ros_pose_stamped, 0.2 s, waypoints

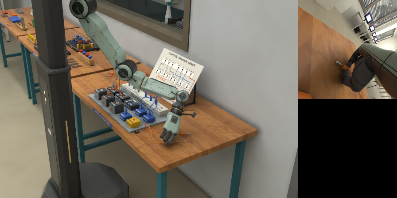R 289 -496 2, -33 19 -92, -66 -75 8, 1, tips 24 40 128, 25 67 130, 8 54 75, -13 52 68. Base. Camera -679 -1841 1078, 48 76 -44, 85 -53 1
pose: {position: {x: 0.2892, y: -0.4959, z: 0.0017}, orientation: {x: -0.915, y: 0.353, z: 0.192, w: 0.028}}
gripper: {position: 0.0013}
thumb: {thumb_x: 0.0236, thumb_y: 0.0404, thumb_z: 0.1284}
index: {index_x: 0.0246, index_y: 0.0675, index_z: 0.1301}
middle: {middle_x: 0.0085, middle_y: 0.0542, middle_z: 0.0754}
ring: {ring_x: -0.0134, ring_y: 0.0520, ring_z: 0.0676}
base: {forward: 0.0000, left: 0.0000, turn_left: 0.000}

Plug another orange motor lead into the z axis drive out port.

pose: {position: {x: 0.2891, y: -0.4959, z: 0.0013}, orientation: {x: -0.915, y: 0.353, z: 0.193, w: 0.028}}
gripper: {position: 0.0000}
thumb: {thumb_x: 0.0258, thumb_y: 0.0506, thumb_z: 0.1243}
index: {index_x: 0.0270, index_y: 0.0570, index_z: 0.1243}
middle: {middle_x: 0.0084, middle_y: 0.0542, middle_z: 0.0754}
ring: {ring_x: -0.0134, ring_y: 0.0521, ring_z: 0.0677}
base: {forward: 0.0001, left: 0.0000, turn_left: 0.000}
